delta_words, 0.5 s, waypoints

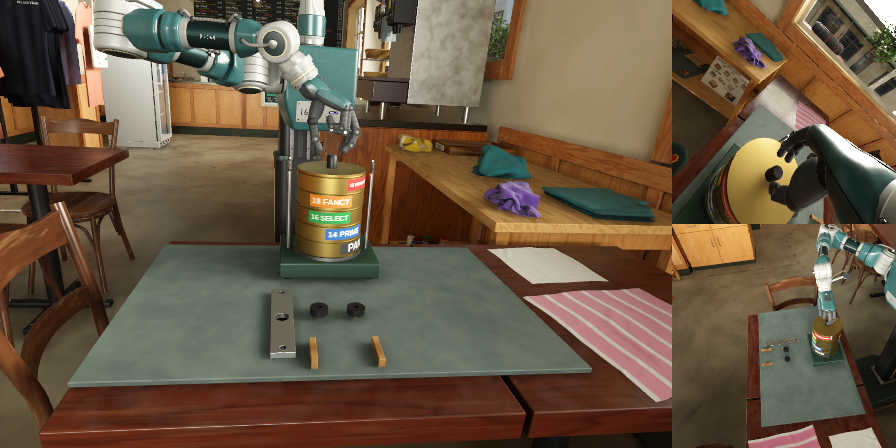R -2 136 889, 3 100 0, 99 -3 12, 36, tips 15 21 124, 24 72 125, 6 73 126, -10 40 66, -21 39 60. Base. Camera 412, 2 33 95, 100 -6 0

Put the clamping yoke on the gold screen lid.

R right 0 open 24t500471500i495529500m499471462r500500500l500500499
